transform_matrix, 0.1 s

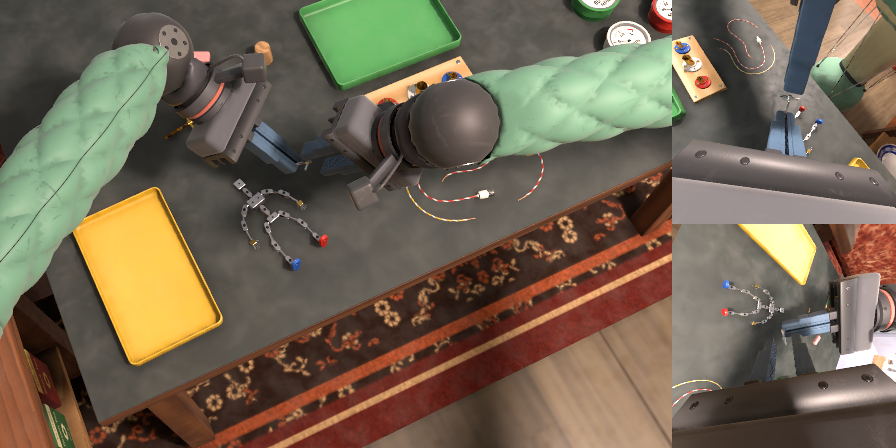R 766 142 145, 42 53 -74, 47 57 67, 23. L 794 176 112, -45 -55 -71, -78 63 0, 1. Camera 337 275 964, 38 -14 -91, -33 -94 0
right matrix: -0.775 0.470 0.423 0.766 0.632 0.569 0.526 0.142 0.006 0.675 -0.738 0.145; gripper: 0.023
left matrix: -0.445 -0.776 -0.448 0.794 -0.548 0.631 -0.549 0.176 0.708 0.002 -0.706 0.112; gripper: 0.001

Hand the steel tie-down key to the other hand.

right matrix: -0.769 0.481 0.421 0.772 0.639 0.563 0.524 0.148 0.015 0.672 -0.741 0.136; gripper: 0.019
left gripper: 0.000
